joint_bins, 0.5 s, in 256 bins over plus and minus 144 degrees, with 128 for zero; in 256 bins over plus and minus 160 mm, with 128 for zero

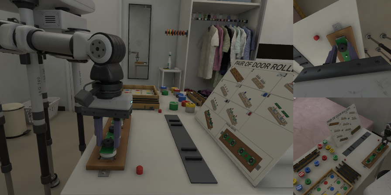R joints 92 96 -95 86 -83 86 75, 615 -434 56, 0 0 -100, -99 -14 0, 33. Torso joints 546. Base. Camera 792 -794 274, -22 94 -25, 97 23 4

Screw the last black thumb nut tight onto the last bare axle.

128 127 129 128 127 129 72 76 128 128 128 128
